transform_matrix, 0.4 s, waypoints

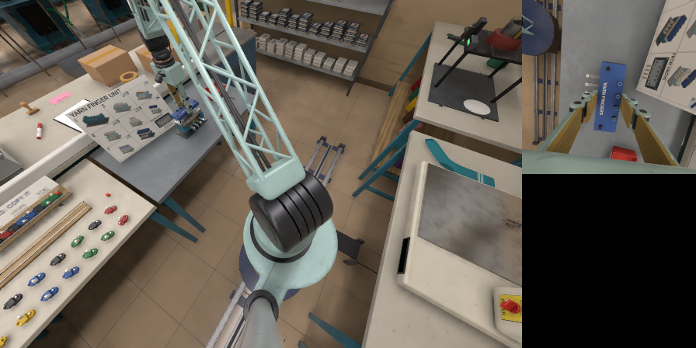R 825 -356 977, 0 0 -100, 100 0 0, 55. Base. Camera 15 152 1653, 26 -44 -86, -86 -51 0
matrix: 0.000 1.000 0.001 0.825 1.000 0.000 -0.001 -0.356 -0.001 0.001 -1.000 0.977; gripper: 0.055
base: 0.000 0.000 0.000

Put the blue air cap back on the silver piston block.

matrix: 0.000 1.000 0.002 0.826 1.000 0.000 -0.001 -0.356 -0.001 0.002 -1.000 0.954; gripper: 0.046
